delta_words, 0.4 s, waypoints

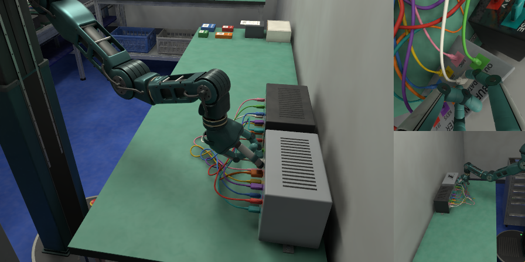R 144 540 663, 71 71 -4, 71 -71 -5, 33, tips 0 29 107, 20 11 154, -19 11 150. Base. Camera 1488, -1 56 83, 100 1 0

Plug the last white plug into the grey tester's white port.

R left 1 close 3t500500499i499499499m503498504 B500500500
